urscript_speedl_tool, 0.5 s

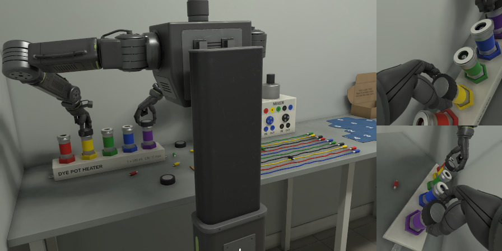R -201 348 1352, 1 100 0, -96 1 -28, 52, tips 12 7 105, 20 72 105, 5 72 105, -8 33 49, -18 33 45. L -446 350 1250, -1 100 0, -1 0 -100, 52, tips 12 -7 105, 20 -72 105, 5 -72 105, -8 -34 49, -18 -33 44. Base. Camera 528, -1 27 96, 100 4 0

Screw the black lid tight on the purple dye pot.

speedl(in_tool([0.006, 0.001, 0.002, 0.01, 0.02, 0.46]), a=5) # right
rq_move(136) # right
set_thumb([-0.001, 0.002, -0.001]) # right
set_index([0.000, 0.000, 0.000]) # right
set_middle([0.000, 0.000, 0.000]) # right
set_ring([0.000, 0.001, -0.003]) # right
set_little([-0.001, 0.002, -0.001]) # right
speedl(in_tool([-0.003, 0.002, 0.001, 0.00, 0.01, 0.52]), a=5) # left
rq_move(137) # left
set_thumb([0.002, 0.000, 0.000]) # left
set_index([0.000, 0.000, 0.000]) # left
set_middle([0.000, 0.000, 0.000]) # left
set_ring([0.000, -0.001, -0.003]) # left
set_little([-0.001, -0.002, -0.002]) # left
set_base([0.000, 0.000, 0.000])
